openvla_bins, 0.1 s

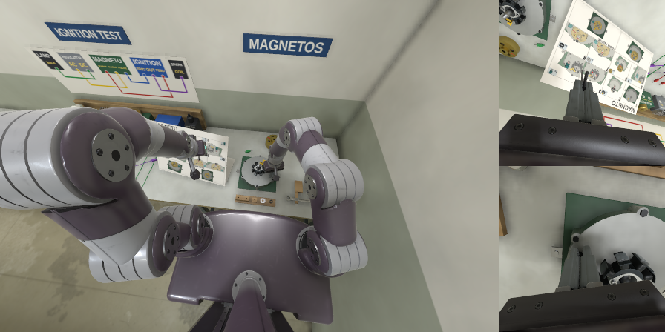R 123 47 926, 0 51 86, -98 18 -10, 6. L -198 -56 652, -4 0 100, -100 9 -4, 3. Base. Camera 1688, 0 -50 -87

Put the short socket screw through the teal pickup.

128 128 128 128 137 143 0 128 128 128 128 128 128 0 128 128 128
